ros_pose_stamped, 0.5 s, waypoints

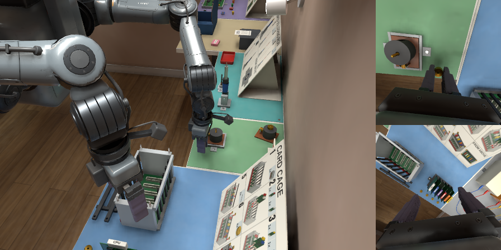R 415 -402 330, 4 0 -100, 76 -65 3, 94. L 487 38 45, 0 0 -100, -8 -100 0, 21. Base. Camera 625 -726 825, -18 73 -66, 98 21 -3
right_pose: {position: {x: 0.4151, y: -0.4023, z: 0.3300}, orientation: {x: 0.908, y: 0.419, z: 0.019, w: 0.007}}
right_gripper: {position: 0.0940}
left_pose: {position: {x: 0.4869, y: 0.0376, z: 0.0445}, orientation: {x: -0.999, y: 0.040, z: -0.001, w: 0.000}}
left_gripper: {position: 0.0211}
base: {forward: 0.0000, left: 0.0000, turn_left: 0.000}

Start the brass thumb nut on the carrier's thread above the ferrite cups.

right_pose: {position: {x: 0.4151, y: -0.4019, z: 0.3299}, orientation: {x: 0.908, y: 0.419, z: 0.019, w: 0.007}}
left_pose: {position: {x: 0.5145, y: 0.1001, z: 0.0845}, orientation: {x: -0.992, y: -0.128, z: -0.002, w: 0.004}}
left_gripper: {position: 0.0171}
base: {forward: 0.0000, left: 0.0002, turn_left: 0.000}
